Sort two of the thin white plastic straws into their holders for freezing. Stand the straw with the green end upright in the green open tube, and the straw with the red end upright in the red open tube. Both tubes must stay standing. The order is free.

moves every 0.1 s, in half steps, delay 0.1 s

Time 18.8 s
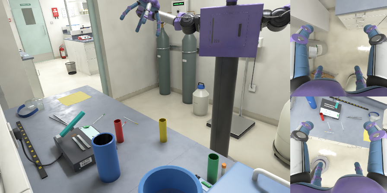C524 R490521548456583466479527594195t500390679i609500679m500609679r391500679 L676539439494583444400500510195t500610679i610500679m500390679r390500679

hold
Ri503500499r497500499
Ri513500494r487500494
Ri523500489r477500489
Ri526500486r474500486
Ri521500486r479500486
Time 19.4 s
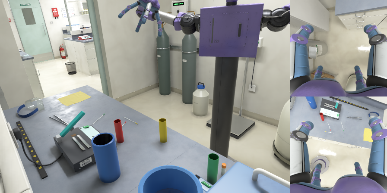C524 R490521548456583466479527594195t500390679i627500671m500609679r373500671 L676539439494583444400500510195t500610679i610500679m500390679r390500679

Ri513500489r487500489
Ri505500496r495500496
Ri507500494r493500494
hold
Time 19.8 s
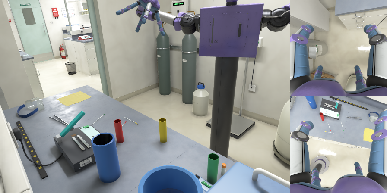C524 R490521548456583466479527594195t500390679i640500663m500609679r360500663 L676539439494583444401500510195t500610679i610500679m500390679r390500679

hold
R499500496
R496498493498500499500
R493496489493502497500
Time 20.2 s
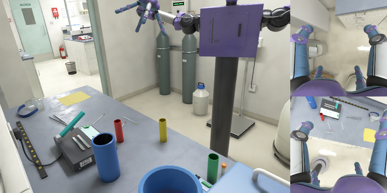C524 R490521548456583466480527594195t500390679i646500658m500609679r354500658 L676539439494583444401500510195t500610679i610500679m500390679r390500679

R490496482490502494500
R489496478490502494500
R488494474488502493500
R485494469486502491500
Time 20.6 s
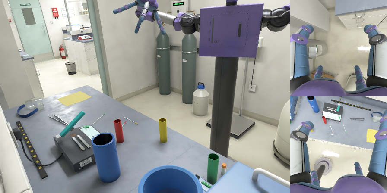C524 R488520543460583461482535592195t500390679i646500658m500609679r354500658 L676539439494583444401500510195t500610679i610500679m500390679r390500679

R479496464483504490500
R479494462483506490500
R476494458481506488500
R471496455478506487500
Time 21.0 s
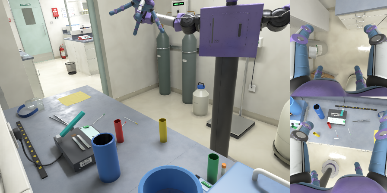C524 R484519536464581453488546588195t500390679i646500658m500609679r354500658 L676539439494583444401500510195t500610679i610500679m500390679r390500679

R470496449478506483500
R467498448478508483500
R465502446477510481500
R464504443477510479500
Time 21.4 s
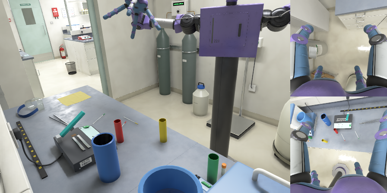C524 R477518524472576441501562579195t500390679i646500658m500609679r354500658 L676539439494583444401500510195t500610679i610500679m500390679r390500679

R461508439476512477500
R461512439476512477500
R459518438476514475500
R457522438477514472500
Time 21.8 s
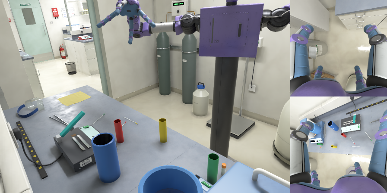C524 R469521511480569430520572566195t500390679i646500658m500609679r354500658 L676539439494583444400500510195t500610679i610500679m500390679r390500679

R459528438479514472500
R458534434479514472500
R460540435481516470500
R463546437481516470500
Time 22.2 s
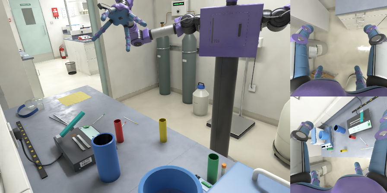C524 R460527498487562423543574552195t500390679i646500658m500609679r354500658 L676539439494583444401500510195t500610679i610500679m500390679r390500679

R465552436483516469500
R467558438485516469500
R471564437486516468500
R475568438486516468500
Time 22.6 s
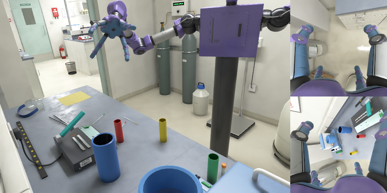C524 R454538486492556418562568540195t500390679i646500658m500609679r354500658 L676539439495583444400500510195t500610679i610500679m500390679r390500679

R482570440489516470500
R486572442491516469500
R491576443491514471500
R496578446491514471500
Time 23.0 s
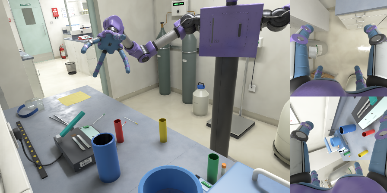C524 R450554471496551414582551526195t500390679i646500658m500609679r354500658 L676539439495583444400500510195t500610679i610500679m500390679r390500679

R501576451494514473500
R505574452496512474500
R508570455497512476500
R511568458497510478500
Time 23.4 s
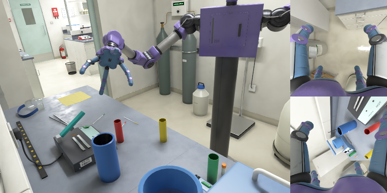C524 R451568462498548413591537518195t500390679i646500658m500609679r354500658 L676539439495583444400500510195t500610679i610500679m500390679r390500679

R514564462497510480500
R516560463497508480500
R518554469498508482500
R516548474499506486500
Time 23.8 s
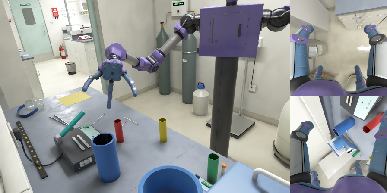C524 R454583454500547412597521511195t500390679i646500658m500609679r354500658 L676539439495583444400500510195t500610679i610500679m500390679r390500679

R515540476499506488500
R512534481500504490500
R511526485500504492500
R508518490501502494500
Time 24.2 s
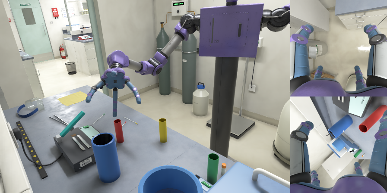C524 R457590450500546411599514508195t500390679i646500658m500609679r354500658 L676539439494583444400500510195t500610679i610500679m500390679r390500679

R505512495
R501506498
hold
hold
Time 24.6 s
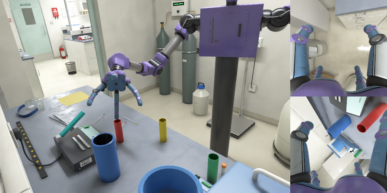C524 R458592448501547412599512507195t500390679i646500658m500609679r354500658 L676539439494583444401500510195t500610679i610500679m500390679r390500679

R487482499494504508500t500503500m500498500
R474458496484508518500t500512500m500488500
R462430496474512529500t500512500
R458406497466516530500t500510500m500489500
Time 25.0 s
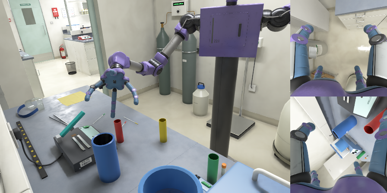C524 R453583448492537407597524501178t500401679i646500658m500599679r354500658 L676539439494583444401500510195t500610679i610500679m500390679r390500679

R477384499454514513500t500506500m500489500
R502372501444508490500t500505500m500489500
R518374506442502470500t500505500m500489500
R522380513443498458500t500507500m500489500
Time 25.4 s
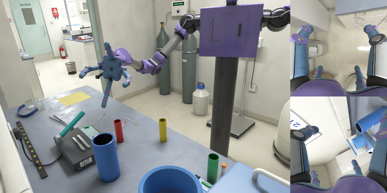C524 R451561448485508402597522487160t500408679i646500657m500588679r354500658 L676539439494583444401500510195t500610679i610500679m500390679r390500679

R519390520446494451500t500507500m500489500
R515398527447492449500t500508500m500489500
R505408532451492448500t500508500m500489500
R500416535452492445500t500508500m500489500
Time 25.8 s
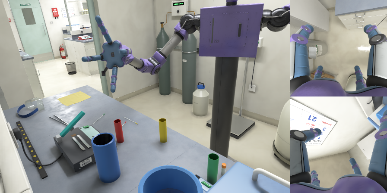C524 R454537452485476404598482489137t500417679i646500657m500574679r354500657 L676539439494583444401500510195t500610679i610500679m500390679r390500679

R492428537456490442500t500508500m500488500
R486438538460490442500t500508500m500488500
R478448540461488439500t500508500m500488500
R476456538461488439500t500511500m500487500
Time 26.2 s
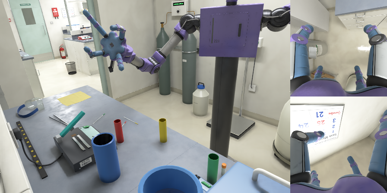C524 R451522460477457413582443507113t500428679i646500657m500560679r354500657 L676539439494583444401500510195t500610679i610500679m500390679r390500679

R471470533465490438500t500512499m500487499
R468480532467490438500t500512500m500487494
R466490528469488437500t500512500m500487489
R465500527471488437500t500512500m500487485
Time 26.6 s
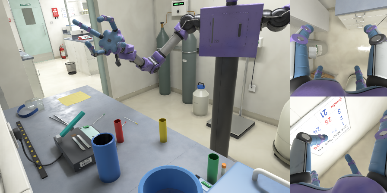C524 R443516469461450423543416533077t500445679i646500657m500541673r354500657 L676539439494583444401500510195t500610679i610500679m500390679r390500679

R466512522473490436500t500513496m500488490
R465522518477490436500t500512491m500489495
R466534514478490433500t500510489m500490498
R471542509480490433500t500512488m500494499
